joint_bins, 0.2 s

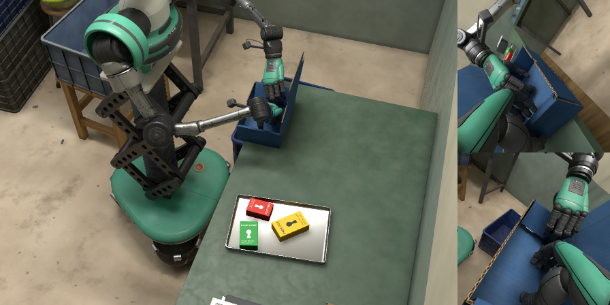R joints 31 14 -27 89 57 -89 -59, 456 -36 868, 1 0 -100, -2 100 0, 50, tips 15 14 125, 21 81 125, 4 79 125, -12 80 121, -28 82 109. L joints 29 47 -41 113 65 -58 -49, 447 105 890, 33 2 -94, -9 100 -1, 41, tips 16 -22 124, 21 -79 125, 4 -77 125, -12 -74 121, -28 -76 109. Torso joints 310. Base. Camera 920 -1360 2409, -27 58 -77, 92 39 -3

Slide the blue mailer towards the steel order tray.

128 128 128 128 128 128 128 130 129 129 128 129 127 128 128 128 128 128 128 128 128 128 128 126 128 128 127 119 139 123 61 128 127 128 128 128 128 128 129 128 128 129 128 128 129 128 128 128 128 128
